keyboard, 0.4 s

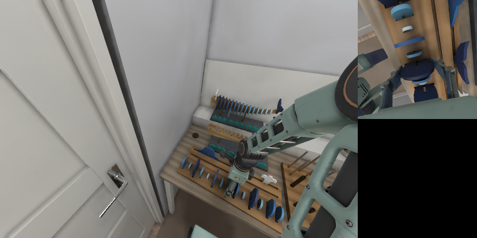R 250 639 262, 0 100 0, 52 0 85, 91. Base. Camera 699, 0 64 77, 100 0 0

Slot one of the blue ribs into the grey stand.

> r6 s1 x8
